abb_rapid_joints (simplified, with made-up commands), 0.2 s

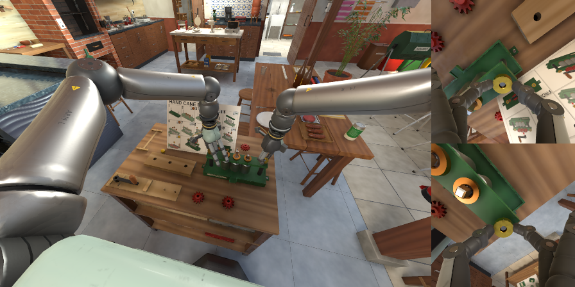R joints 116 16 -132 92 -54 24 -157, 576 -116 156, 1 1 -100, 78 -62 0, 26, tips 0 -22 145, 23 100 132, 0 21 146, -23 101 131. L joints 105 24 -113 88 -73 14 19, 579 141 157, 0 -1 -100, 70 72 0, 28, tips 0 23 145, 23 -100 132, 0 -23 147, -23 -102 130. Torso joints 748. Base. Camera 135 17 676, 68 15 -72, 22 -98 0
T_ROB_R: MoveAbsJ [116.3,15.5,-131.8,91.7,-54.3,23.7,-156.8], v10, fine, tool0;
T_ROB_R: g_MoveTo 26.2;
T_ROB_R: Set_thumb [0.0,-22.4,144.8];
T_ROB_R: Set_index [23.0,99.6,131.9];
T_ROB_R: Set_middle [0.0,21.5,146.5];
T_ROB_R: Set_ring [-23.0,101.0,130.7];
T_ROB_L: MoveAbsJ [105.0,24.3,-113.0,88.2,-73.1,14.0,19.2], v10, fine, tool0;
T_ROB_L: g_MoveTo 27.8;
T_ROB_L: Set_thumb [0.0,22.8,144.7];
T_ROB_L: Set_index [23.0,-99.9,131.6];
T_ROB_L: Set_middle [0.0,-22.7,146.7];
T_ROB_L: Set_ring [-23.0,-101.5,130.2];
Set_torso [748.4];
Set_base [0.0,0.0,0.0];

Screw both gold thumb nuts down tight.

T_ROB_R: MoveAbsJ [116.1,15.6,-131.4,91.6,-54.8,23.7,-155.1], v10, fine, tool0;
T_ROB_R: g_MoveTo 8.6;
T_ROB_R: Set_thumb [0.0,-0.4,134.8];
T_ROB_R: Set_index [23.0,94.6,135.9];
T_ROB_R: Set_middle [0.0,-11.5,130.5];
T_ROB_R: Set_ring [-23.0,95.0,135.7];
T_ROB_L: MoveAbsJ [105.1,24.2,-113.3,88.1,-72.9,14.2,17.2], v10, fine, tool0;
T_ROB_L: g_MoveTo 9.6;
T_ROB_L: Set_thumb [0.0,6.8,138.7];
T_ROB_L: Set_index [23.0,-97.9,133.7];
T_ROB_L: Set_middle [0.0,3.3,135.7];
T_ROB_L: Set_ring [-23.0,-97.5,133.2];
